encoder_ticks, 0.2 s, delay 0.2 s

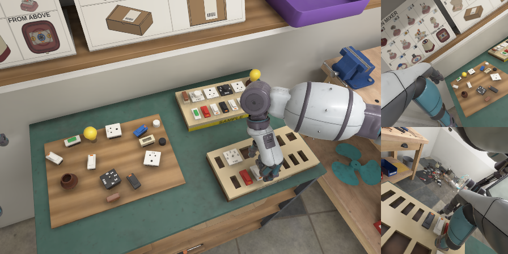R joints 107 54 -95 102 111 -105 -133, 576 -293 98, 3 3 -100, -100 -3 -3, 47, tips 22 12 153, 22 104 155, 9 55 87. L joints 87 62 -28 123 70 -105 44, 609 330 412, 0 0 -100, -100 0 0, 119, tips 22 14 152, 30 -130 154, 6 -130 154. Torso joints 482. Base. Camera 311 92 862, 52 -24 -82, -35 -94 5
3265,2661,968,3206,3315,857,540,47,22,12,153,22,104,155,9,55,87,3037,2751,1729,3450,2845,854,2548,119,22,14,152,30,-130,154,6,-130,154,482,0,0,2048

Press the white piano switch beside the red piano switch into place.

3277,2644,964,3192,3247,897,536,47,22,12,153,22,104,155,9,54,93,3037,2751,1729,3451,2845,854,2548,119,22,14,152,30,-130,154,6,-130,154,482,0,0,2048
